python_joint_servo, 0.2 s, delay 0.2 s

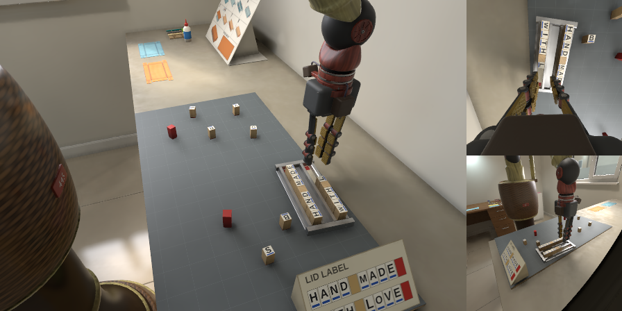R joints -3 50 31 61 -1 39 83, 717 37 103, -2 -1 -100, -98 -18 2, 27. Torso joints 413. Camera 443 -407 522, 14 75 -65, 98 -20 -2
arm.servo_j([-0.056, 0.865, 0.541, 1.073, -0.009, 0.674, 1.451])
arm.gripper.move(0.027)
torso.move(0.413)

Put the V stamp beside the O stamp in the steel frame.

arm.servo_j([-0.221, 0.781, 0.589, 1.165, -0.018, 0.613, 1.020])
